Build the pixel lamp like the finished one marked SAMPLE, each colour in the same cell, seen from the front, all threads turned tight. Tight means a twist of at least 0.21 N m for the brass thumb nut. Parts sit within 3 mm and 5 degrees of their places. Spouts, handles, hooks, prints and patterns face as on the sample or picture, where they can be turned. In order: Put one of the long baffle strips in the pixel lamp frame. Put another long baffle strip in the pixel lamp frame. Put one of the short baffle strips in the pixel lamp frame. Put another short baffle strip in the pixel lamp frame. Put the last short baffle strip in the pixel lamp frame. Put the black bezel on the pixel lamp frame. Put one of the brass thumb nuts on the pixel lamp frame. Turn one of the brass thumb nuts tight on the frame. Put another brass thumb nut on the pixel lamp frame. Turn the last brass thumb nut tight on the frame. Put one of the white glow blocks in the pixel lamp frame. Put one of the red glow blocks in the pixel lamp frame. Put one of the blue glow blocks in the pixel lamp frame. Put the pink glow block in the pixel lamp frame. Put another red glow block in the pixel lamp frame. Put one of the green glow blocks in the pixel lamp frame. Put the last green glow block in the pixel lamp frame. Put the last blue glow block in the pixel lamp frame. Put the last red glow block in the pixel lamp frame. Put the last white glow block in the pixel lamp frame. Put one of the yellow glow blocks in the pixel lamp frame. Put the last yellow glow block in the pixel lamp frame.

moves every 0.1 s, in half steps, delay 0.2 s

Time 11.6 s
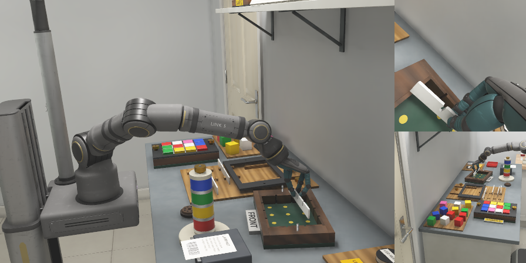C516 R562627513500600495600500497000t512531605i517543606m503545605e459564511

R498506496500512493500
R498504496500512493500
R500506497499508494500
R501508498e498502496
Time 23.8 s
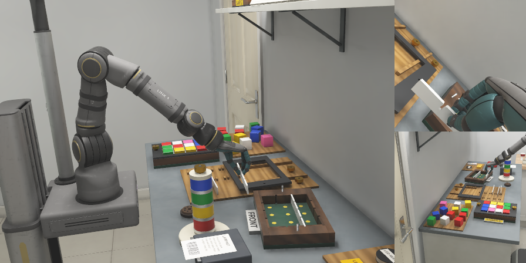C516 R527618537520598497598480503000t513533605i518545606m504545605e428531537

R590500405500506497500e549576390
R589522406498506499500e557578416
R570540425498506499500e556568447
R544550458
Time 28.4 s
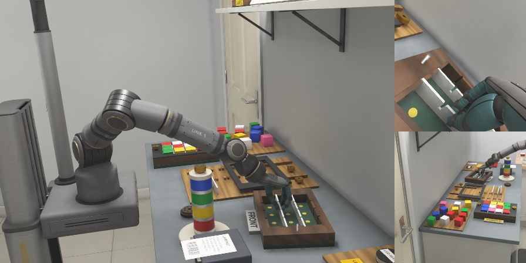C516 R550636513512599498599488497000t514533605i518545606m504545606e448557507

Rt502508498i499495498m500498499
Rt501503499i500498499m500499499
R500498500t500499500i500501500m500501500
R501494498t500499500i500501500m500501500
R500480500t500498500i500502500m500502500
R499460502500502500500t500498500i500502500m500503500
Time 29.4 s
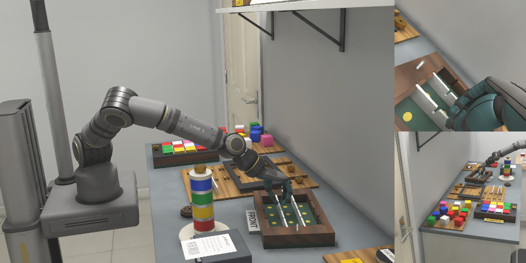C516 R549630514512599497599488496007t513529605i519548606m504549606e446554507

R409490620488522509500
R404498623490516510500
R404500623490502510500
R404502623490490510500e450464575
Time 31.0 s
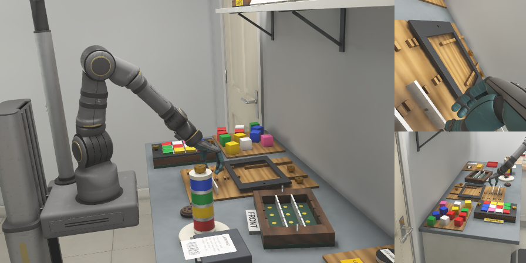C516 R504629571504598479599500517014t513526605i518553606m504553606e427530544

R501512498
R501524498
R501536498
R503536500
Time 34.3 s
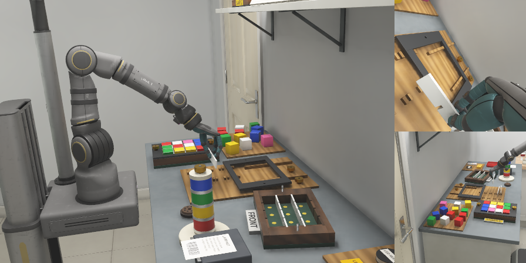C516 R505614571504598479599500517000t512533605i517545606m503546606e412529557

R501500498
hold
B500499500
B500492500
B500480500
B499466499
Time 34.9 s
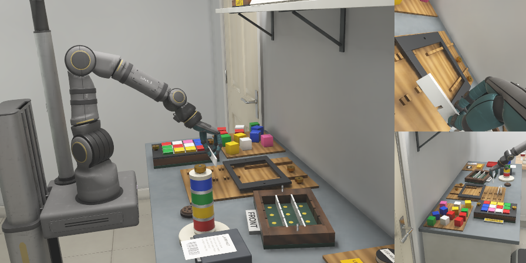C516 R505613571503598479599500517000t512533605i517545606m503546606e411529557

B499453499
B499443499
B499437499
B498434498
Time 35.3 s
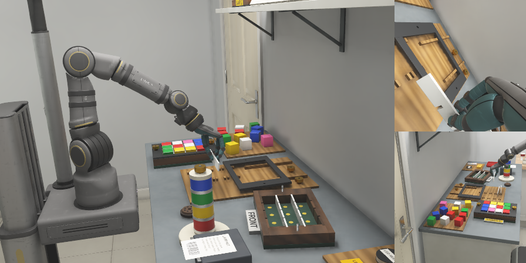C516 R507613559503598479599500517000t512533605i517545606m503546606e413529545

B498433498
B499436499
B499442499
B499452499
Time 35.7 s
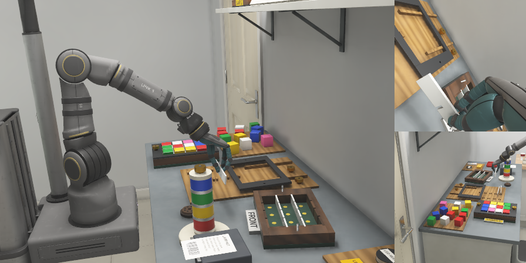C516 R510613532503598479599500517000t512533605i517545606m503546606e417529519

B499463499
B500477500
B500490500
hold
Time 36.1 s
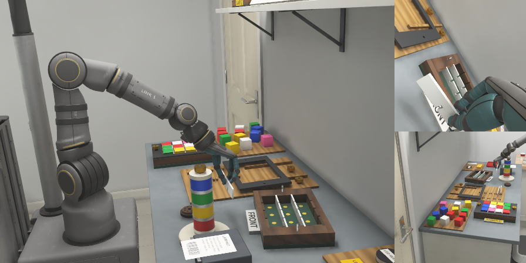C516 R513613511503598479599500516000t512533605i517545606m503546606e419529499

hold
hold
hold
R513494499500488497500
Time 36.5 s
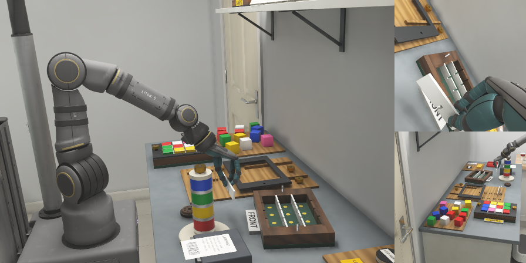C516 R514613510503598479599500516000t512533605i517545606m503546606e420529497

R524486505500476493500
R538478508503460490500
R546472509504452488500
R551470508504448488500
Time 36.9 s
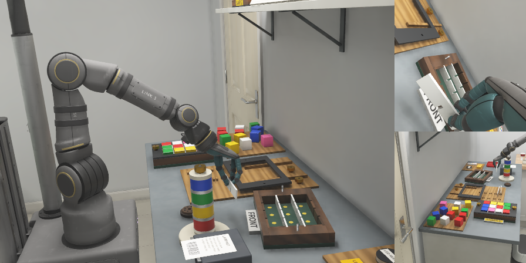C516 R515612510506598479597499522000t512533605i517545606m503546606e421529495

R551472505504450488500
R551474505504450488500
R550474507504450488500
R556476509504446488500
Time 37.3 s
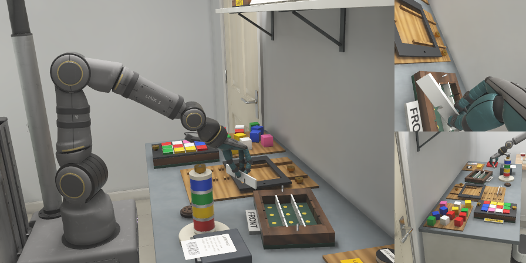C516 R524607512518597485586491550000t512533605i517545606m503546606e425529490

R570490512502434491500
R588510515498422496500
R599540518489414502500
R597566517482416504500
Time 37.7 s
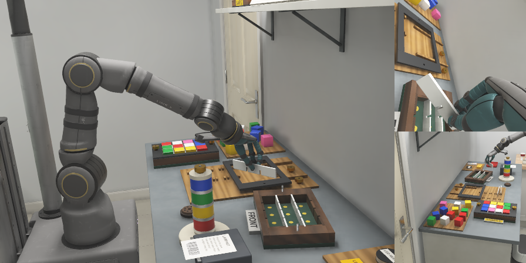C516 R534604514527596495565486575000t512533605i517545606m503546606e435530487

R585588516478426503500
R569596514480440500500
R543586509488464499500
R521564505494482498500
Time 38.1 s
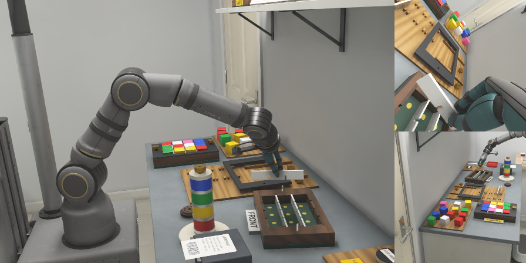C516 R550613517526597500520495598000t512533605i517545606m503546606e463543485

R507534500
R501512498
hold
Ri500493497m501496498
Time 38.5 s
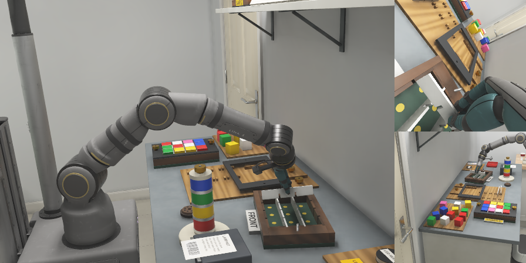C516 R556626518526596499503500600000t512533605i517545606m503546606e473553485

hold
R500500500503502500500
R500502500506502499500
R500504500511502498500
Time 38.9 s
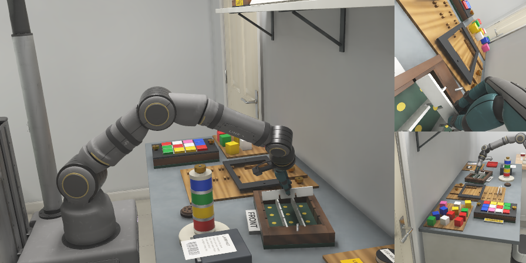C516 R556627518527596499503500600000t512533605i518545606m503546606e473553485

R499506502514500498500
R499506502516500499500
R499506502
R498508499506500499500
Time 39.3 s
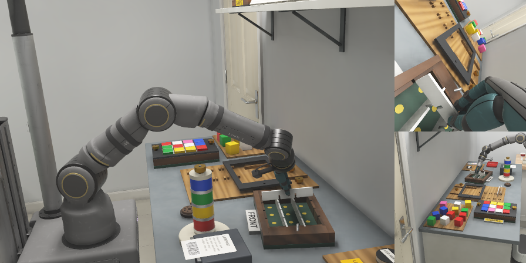C516 R556627519527596504504495600000t513533605i518545606m504546606e473553484

R498510499501500498500
R498512499
R498510499
R498510499
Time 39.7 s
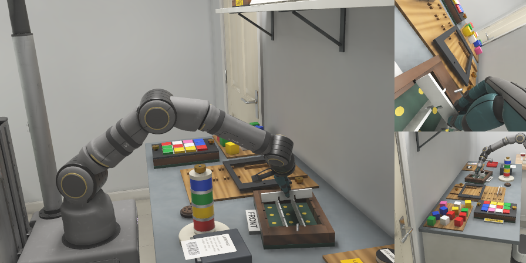C516 R556629519528596508504490599000t513533605i518545606m504546606e474554482

R497508500t502509497
R497506500500500503500
R498506499501500506500
R501506498500500507500
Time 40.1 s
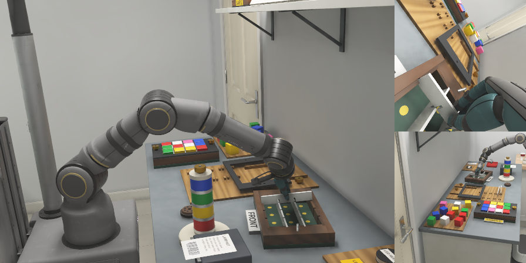C516 R556631519528596508504491599000t513533605i518545606m504546605e474554482

R503508500500500510500
R503506500500500510500
hold
hold
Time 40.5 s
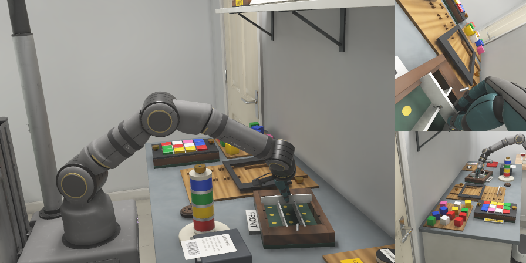C516 R556632519525597508504491599000t513533605i518545606m504546605e475556482

hold
hold
R500502500
R500508500498500499500
R500516500
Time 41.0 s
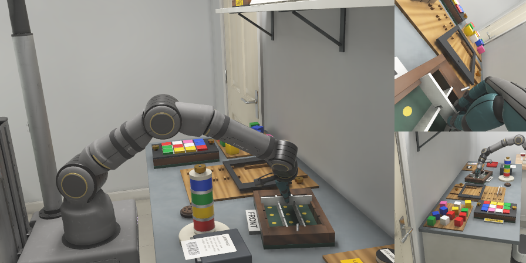C516 R556633519522597508504491599000t513533605i518545606m504546605e476557482

R500522500498500499500
R500524500498500499500
hold
hold
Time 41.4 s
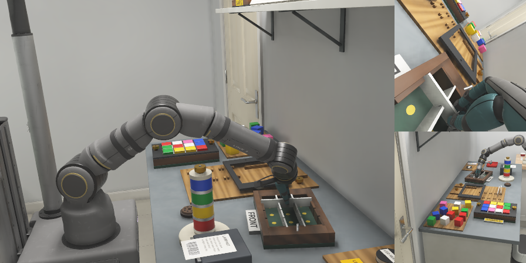C516 R556635519522597507504491600000t513533605i518545606m504545605e477558482

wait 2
Rt501505499i499497499m500498499
R501498498t499500500i500499500m500499500
Rt500499500i500501500m500501500
R501494498t500499500i500502500m500502500
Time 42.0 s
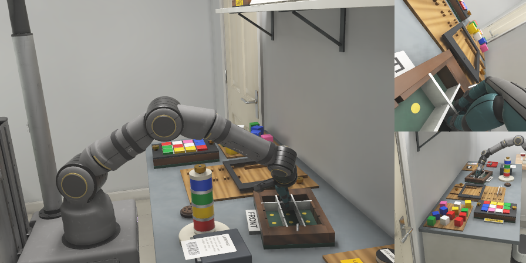C516 R556637519522597507504492600000t513532605i518545606m504545605e477559482

R500482500t500498500i500503500m500503500
R499464502500502500500t500497500i500503500m500503500
R490436510499506502500t500495500i500506500m500505500e474462518
R477418525496514502500
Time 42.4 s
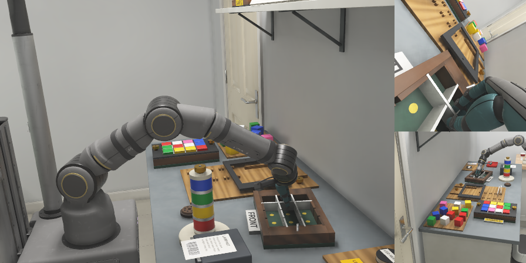C516 R556635519523597507504492600005t513530605i518547606m504548605e477558482

R450426555494532505500t500498500
R424452583491548508500t500500499i500501500
R405478602491560513500
R400490608491562516500
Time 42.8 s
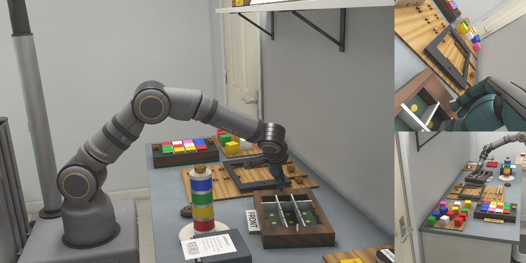C516 R551623525521598502517495598013t513526605i518552606m504552605e470549487

R400496608494564515500
R402496606495564516500
R402496606495564516500
R400496608497564518500
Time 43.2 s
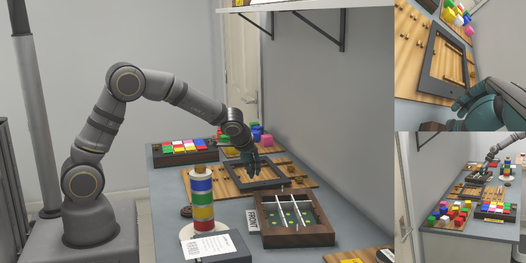C516 R533621544511599490552503585013t513527604i518552606m504552605e454538497

R402496609500566517500
R400496608501566516500
R400496608503566517500
R400500605504564515500
